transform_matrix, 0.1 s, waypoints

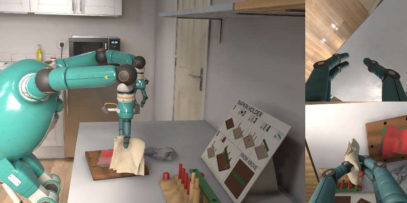R 431 -678 161, 0 0 -100, 0 100 0, 0, tips 0 -10 146, 12 4 146, -12 6 148. L 586 79 118, 0 1 -100, 65 -76 -1, 34, tips 0 26 145, 12 -25 146, -12 -25 146. Base. Camera 305 -1797 559, 19 96 -22, 98 -18 3
right matrix: -1.000 0.003 -0.002 0.431 0.003 1.000 -0.001 -0.678 0.002 -0.001 -1.000 0.161; gripper: 0.000; thumb: 0.000 -0.010 0.146; index: 0.012 0.004 0.146; middle: -0.012 0.006 0.148
left matrix: 0.764 0.645 0.001 0.586 0.645 -0.764 0.008 0.079 0.006 -0.005 -1.000 0.118; gripper: 0.034; thumb: 0.000 0.026 0.145; index: 0.012 -0.025 0.146; middle: -0.012 -0.025 0.146
base: 0.000 0.000 0.000

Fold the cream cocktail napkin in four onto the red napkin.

right matrix: -1.000 0.003 -0.001 0.433 0.003 1.000 -0.007 -0.688 0.001 -0.007 -1.000 0.157; thumb: 0.000 0.009 0.136; index: 0.012 -0.008 0.140; middle: -0.012 -0.011 0.140
left matrix: 0.764 0.645 0.000 0.585 0.645 -0.764 0.008 0.079 0.005 -0.006 -1.000 0.118; gripper: 0.035; thumb: 0.000 0.027 0.145
